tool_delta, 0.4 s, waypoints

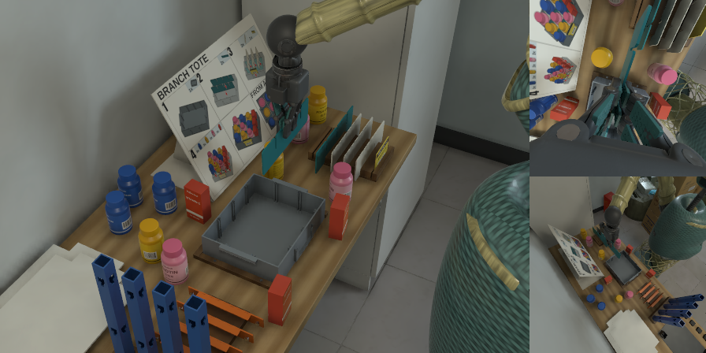R 41 982 1254, 0 100 1, 88 0 -48, 2. Base. Camera 1187, -1 67 74, 100 1 0

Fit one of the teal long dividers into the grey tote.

R379496507500500501498 B500500500
